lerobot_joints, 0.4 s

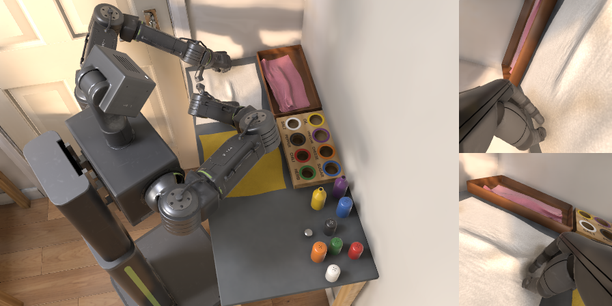R joints 84 -10 -116 90 43 -81 151, 458 152 15, 17 32 -93, 88 -48 -1, 3, tips 13 27 105, 14 49 106, 5 36 57, -8 35 50, -18 34 45. L joints 89 62 -121 102 33 -35 41, 553 327 11, 18 33 -93, -88 48 0, 0, tips 9 -26 103, 15 -40 102, 6 -36 57, -8 -34 51, -18 -34 46. Torso joints 688. Base. Camera -51 -666 1311, 27 45 -85, 80 -59 -6
{"right_j1.pos": 84.0, "right_j2.pos": -9.9, "right_j3.pos": -116.4, "right_j4.pos": 90.0, "right_j5.pos": 43.1, "right_j6.pos": -81.1, "right_j7.pos": 151.4, "right_grip.pos": 4, "right_thumb_x.pos": 12.8, "right_thumb_y.pos": 26.8, "right_thumb_z.pos": 105.2, "right_index_x.pos": 13.7, "right_index_y.pos": 49.1, "right_index_z.pos": 105.5, "right_middle_x.pos": 5.4, "right_middle_y.pos": 36.1, "right_middle_z.pos": 57.4, "right_ring_x.pos": -8.3, "right_ring_y.pos": 34.9, "right_ring_z.pos": 49.9, "right_little_x.pos": -17.8, "right_little_y.pos": 34.1, "right_little_z.pos": 45.2, "left_j1.pos": 89.4, "left_j2.pos": 62.3, "left_j3.pos": -120.6, "left_j4.pos": 102.2, "left_j5.pos": 33.3, "left_j6.pos": -34.8, "left_j7.pos": 40.9, "left_grip.pos": 0, "left_thumb_x.pos": 8.8, "left_thumb_y.pos": -25.7, "left_thumb_z.pos": 103.0, "left_index_x.pos": 14.9, "left_index_y.pos": -40.2, "left_index_z.pos": 102.3, "left_middle_x.pos": 5.7, "left_middle_y.pos": -36.5, "left_middle_z.pos": 57.0, "left_ring_x.pos": -8.0, "left_ring_y.pos": -34.1, "left_ring_z.pos": 50.8, "left_little_x.pos": -18.3, "left_little_y.pos": -33.7, "left_little_z.pos": 45.8, "t1.pos": 687.6, "forward.pos": 0.0, "left.pos": 0.0, "turn_left.pos": 0.0}

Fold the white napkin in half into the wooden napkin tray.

{"right_j1.pos": 87.6, "right_j2.pos": -14.6, "right_j3.pos": -117.1, "right_j4.pos": 84.4, "right_j5.pos": 54.6, "right_j6.pos": -81.9, "right_j7.pos": 144.0, "right_grip.pos": 40, "right_thumb_x.pos": 12.4, "right_thumb_y.pos": 8.4, "right_thumb_z.pos": 104.5, "right_index_x.pos": 12.5, "right_index_y.pos": 69.8, "right_index_z.pos": 105.4, "right_middle_x.pos": 5.5, "right_middle_y.pos": 36.4, "right_middle_z.pos": 62.6, "right_ring_x.pos": -8.3, "right_ring_y.pos": 33.9, "right_ring_z.pos": 54.9, "right_little_x.pos": -18.2, "right_little_y.pos": 33.2, "right_little_z.pos": 48.4, "left_j1.pos": 90.7, "left_j2.pos": 62.6, "left_j3.pos": -120.8, "left_j4.pos": 102.9, "left_j5.pos": 34.8, "left_j6.pos": -35.4, "left_j7.pos": 39.9, "left_grip.pos": 42, "left_thumb_x.pos": 12.8, "left_thumb_y.pos": -8.2, "left_thumb_z.pos": 104.4, "left_index_x.pos": 12.7, "left_index_y.pos": -72.5, "left_index_z.pos": 105.5, "left_middle_x.pos": 5.7, "left_middle_y.pos": -36.9, "left_middle_z.pos": 62.7, "left_ring_x.pos": -8.1, "left_ring_y.pos": -33.9, "left_ring_z.pos": 55.2, "left_little_x.pos": -17.4, "left_little_y.pos": -32.9, "left_little_z.pos": 49.1, "t1.pos": 688.0, "forward.pos": -0.1, "left.pos": 0.0, "turn_left.pos": 0.0}
